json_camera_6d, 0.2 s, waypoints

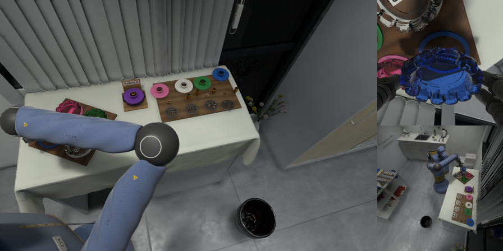R -642 11 968, -39 11 91, -74 55 -38, 115, tips 0 -70 177, 15 66 178, -15 69 178. Base. Camera 1908, 7 -51 -86
{"arm": {"position": [-0.642, 0.011, 0.968], "rotation": [0.544, 0.828, 0.137, -0.741, 0.550, -0.385], "gripper": 0.115, "thumb": [0.000, -0.070, 0.177], "index": [0.015, 0.066, 0.178], "middle": [-0.015, 0.069, 0.178]}, "base": [0.000, 0.000, 0.000]}

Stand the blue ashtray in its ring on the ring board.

{"arm": {"position": [-0.644, 0.012, 0.971], "rotation": [0.544, 0.828, 0.136, -0.741, 0.551, -0.384], "gripper": 0.100, "thumb": [0.000, -0.053, 0.178], "index": [0.015, 0.050, 0.178], "middle": [-0.015, 0.055, 0.180]}, "base": [0.000, 0.000, 0.000]}
